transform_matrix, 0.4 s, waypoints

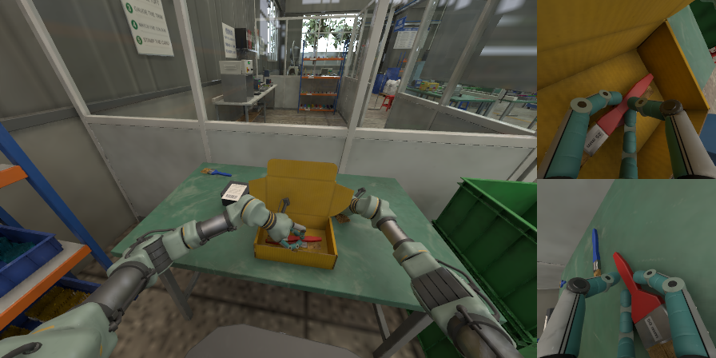R 803 -145 19, 73 43 -53, -46 -27 -85, 24, tips 0 -19 147, 18 9 146, -18 9 146. L 558 -10 30, 27 -67 -69, -2 -73 69, 12, tips 0 10 142, 17 -6 145, -14 -1 143. Base. Camera 115 17 560, 83 16 -54, 19 -98 0
right matrix: 0.511 -0.458 0.727 0.803 -0.859 -0.271 0.434 -0.145 -0.002 -0.847 -0.532 0.019; gripper: 0.024; thumb: 0.000 -0.019 0.147; index: 0.018 0.009 0.146; middle: -0.018 0.009 0.146
left matrix: 0.963 -0.022 0.269 0.558 0.169 -0.726 -0.667 -0.010 0.210 0.688 -0.695 0.030; gripper: 0.012; thumb: 0.000 0.010 0.142; index: 0.017 -0.006 0.145; middle: -0.014 -0.001 0.143
base: 0.000 0.000 0.000

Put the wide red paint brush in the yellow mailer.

right matrix: 0.511 -0.458 0.727 0.801 -0.859 -0.271 0.434 -0.147 -0.002 -0.846 -0.532 0.012; gripper: 0.000; thumb: 0.000 -0.003 0.138; index: -0.003 -0.002 0.135; middle: 0.004 -0.002 0.135
left matrix: 0.963 -0.022 0.270 0.554 0.170 -0.726 -0.666 -0.010 0.211 0.687 -0.696 0.060; gripper: 0.045; thumb: 0.000 0.027 0.146; index: 0.025 -0.014 0.146; middle: -0.032 -0.019 0.147
